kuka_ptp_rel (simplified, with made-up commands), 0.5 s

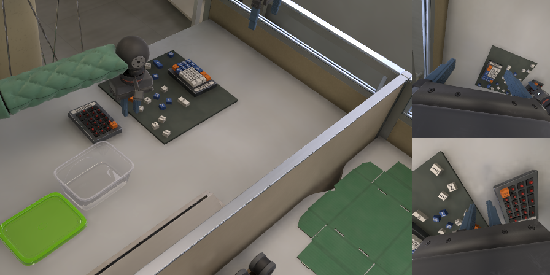R joints 50 40 -63 115 -118 101 86, 661 -129 58, -1 0 -100, -36 -93 0, 25. L joints 85 47 -79 98 87 -97 50, 820 257 286, 0 0 -100, 0 -100 0, 110. Torso joints 662. Camera 1388 -928 1088, -35 61 -72, 78 61 13

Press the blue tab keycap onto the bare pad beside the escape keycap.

R: PTP_REL {A1 2.71, A2 -13.28, A3 -4.15, A4 -8.23, A5 -3.54, A6 1.37, A7 26.83}
L: PTP_REL {A1 0.09, A2 0.03, A3 0.03, A4 0.24, A5 0.01, A6 -0.09, A7 0.21}
